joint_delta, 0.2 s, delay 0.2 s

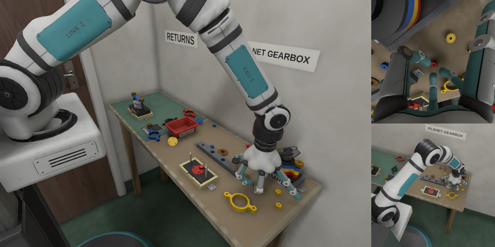R joints 31 50 93 0 37 144, 546 -296 15, 0 0 -100, -100 -7 0, 26, tips 0 -21 133, 112 -36 130, 12 17 133, -12 17 132, -113 -37 129. Torso joints 706. Base. Camera 106 -549 511, 49 72 -50, 82 -57 -2

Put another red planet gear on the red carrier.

R501519492500490499491t500505500i501500499m497496500r503496500l500501500 B500500500
